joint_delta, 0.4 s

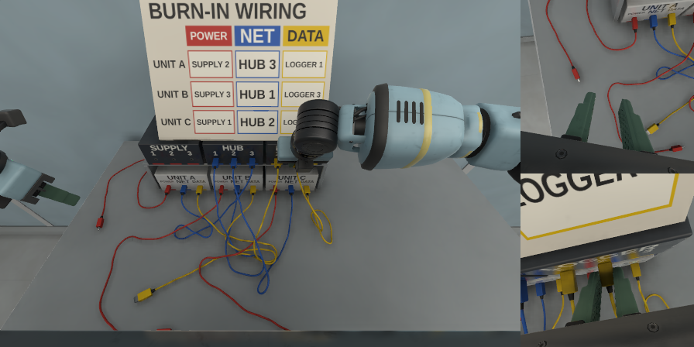R joints 112 28 -98 103 60 -76 81, 560 -93 148, 49 0 -87, 0 -100 0, 16. L joints 105 86 -77 127 86 -78 21, 412 382 204, 30 -10 -95, -34 -94 -1, 30. Torso joints 453. Base. Head 0 48. Camera 162 0 547, 67 0 -74, 0 -100 0

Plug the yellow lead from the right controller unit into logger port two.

R498502500507484501508515 L500499500499500500499500 B500500500
